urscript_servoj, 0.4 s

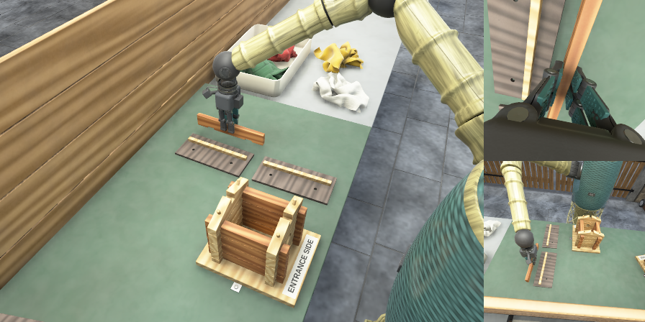R joints 120 30 34 84 -56 -58 22, 860 -276 74, 0 0 -100, 16 -99 0, 15. Torso joints 613. Base. Camera 231 499 880, 42 -57 -70, -81 -59 -1
servoj([2.0899, 0.5240, 0.5989, 1.4717, -0.9692, -1.0085, 0.3828])
rq_move(220)
set_torso([0.613])
set_base([0.000, 0.000, 0.0000])

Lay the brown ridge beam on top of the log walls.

servoj([2.2237, 0.5153, 0.6069, 1.6509, -0.9664, -1.0231, 0.5167])
rq_move(255)
set_base([0.000, 0.000, 0.0002])
